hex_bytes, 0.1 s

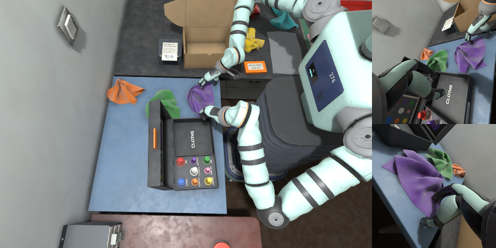R 129 857 569, 0 100 0, -97 0 -25, 50, tips 13 8 104, 18 71 105, 4 71 105. L 106 697 311, 0 100 0, 82 0 -57, 30, tips 13 -18 104, 17 -60 105, 4 -60 106. Base. Camera 870, 2 92 39, 100 -2 0

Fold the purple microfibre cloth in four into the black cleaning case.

8057FF8128008008005F9800800800800800800800800800800800800800800800A2A800800800800800800800800800800800800
